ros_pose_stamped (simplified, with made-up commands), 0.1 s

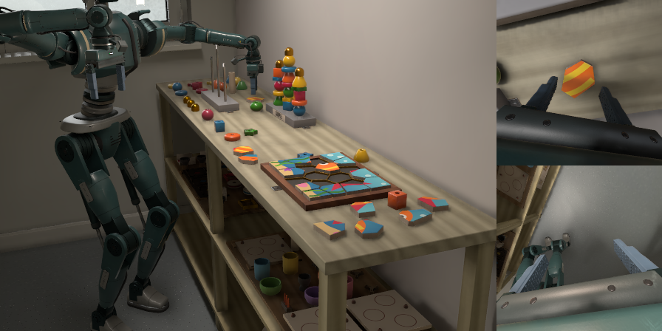R 357 -394 260, 0 0 -100, 0 -100 0, 110. L 329 616 55, 0 1 -100, -35 94 1, 71. Base. Camera 1461 -1677 597, -43 84 -33, 89 45 -3
right_pose: {position: {x: 0.3571, y: -0.3936, z: 0.2599}, orientation: {x: -1.000, y: 0.001, z: 0.000, w: 0.000}}
right_gripper: {position: 0.1100}
left_pose: {position: {x: 0.3290, y: 0.6156, z: 0.0552}, orientation: {x: -0.180, y: 0.984, z: 0.005, w: 0.003}}
left_gripper: {position: 0.0709}
base: {forward: 0.0000, left: 0.0000, turn_left: 0.000}

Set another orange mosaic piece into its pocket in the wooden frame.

right_pose: {position: {x: 0.3572, y: -0.3937, z: 0.2600}, orientation: {x: -1.000, y: 0.000, z: 0.000, w: 0.000}}
left_pose: {position: {x: 0.3296, y: 0.6159, z: 0.0548}, orientation: {x: -0.180, y: 0.984, z: 0.006, w: 0.003}}
base: {forward: 0.0001, left: -0.0001, turn_left: 0.000}
